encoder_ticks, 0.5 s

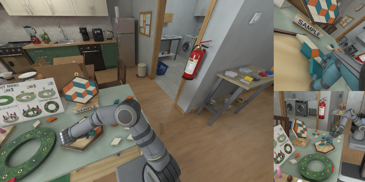R joints -15 41 49 99 -73 74 126, 419 297 841, 3 2 -100, 85 -53 1, 21, tips 14 16 91, 14 62 92, 6 37 54. Torso joints 465. Base. Camera 19 127 1449, 72 -30 -63, -38 -93 0
1879,2510,2602,3169,1215,2886,3479,21,14,16,91,14,62,92,6,37,54,465,0,0,2048

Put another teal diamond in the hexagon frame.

1871,2530,2584,3165,1200,2876,3493,6,13,18,89,15,56,90,6,37,54,465,0,0,2048
